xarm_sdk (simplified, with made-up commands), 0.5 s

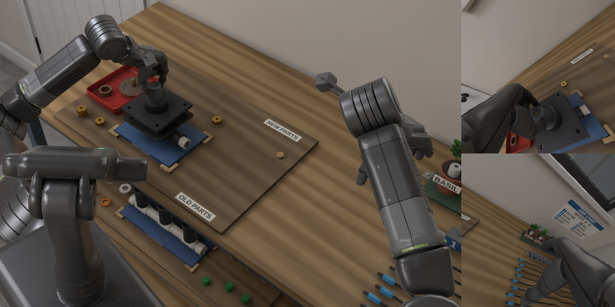R 543 -99 330, 0 0 -100, 100 0 0, 96, tips 15 -12 123, 21 106 124, 4 106 125, -13 107 122, -28 104 102. L 448 486 173, 0 0 -100, -97 -24 0, 14, tips 16 -26 124, 16 -65 125, 7 -45 62, -11 -43 56, -22 -42 51. Base. Camera -90 -452 1061, 44 53 -72, 77 -64 0
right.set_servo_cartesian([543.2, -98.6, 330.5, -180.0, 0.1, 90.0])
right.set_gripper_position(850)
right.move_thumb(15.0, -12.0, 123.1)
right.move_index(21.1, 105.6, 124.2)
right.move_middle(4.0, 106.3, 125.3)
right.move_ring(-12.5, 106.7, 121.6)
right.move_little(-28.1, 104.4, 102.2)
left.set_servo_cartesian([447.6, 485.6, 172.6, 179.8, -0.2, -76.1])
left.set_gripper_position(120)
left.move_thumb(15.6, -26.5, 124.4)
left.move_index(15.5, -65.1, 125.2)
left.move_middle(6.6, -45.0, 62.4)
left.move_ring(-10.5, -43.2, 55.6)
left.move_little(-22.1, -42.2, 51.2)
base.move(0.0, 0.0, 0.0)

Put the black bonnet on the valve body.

right.set_servo_cartesian([543.0, -98.9, 330.6, -180.0, 0.0, 90.0])
left.set_servo_cartesian([447.4, 484.8, 152.7, 180.1, 0.0, -75.8])
left.set_gripper_position(4)
left.move_thumb(19.0, -50.1, 116.5)
left.move_index(18.5, -44.2, 118.2)
left.move_middle(6.6, -45.1, 62.4)
left.move_ring(-10.3, -42.8, 55.8)
left.move_little(-21.5, -41.4, 51.5)
base.move(0.1, 0.0, 0.0)
